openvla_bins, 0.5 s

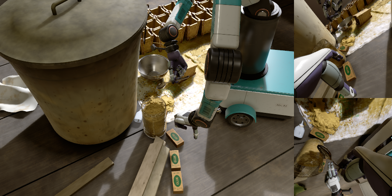R 125 -81 1410, -12 87 -47, 57 45 69, 0, tips 16 41 121, 24 54 121, 7 55 122, -8 29 64, -17 31 56. L 176 134 1361, 4 69 73, 61 56 -56, 93, tips 15 10 122, 24 -103 119, 7 -105 122, -9 -31 78, -18 -32 70. Camera 1204, -4 -69 -72

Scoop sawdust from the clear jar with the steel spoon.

126 143 208 177 105 165 0 128 128 128 128 128 128 128 128 128 128 128 128 128 128 128 128 128 128 128 128 128 255 128 128 128 128 128 128 128 128 128 128 128 128 128 128 128
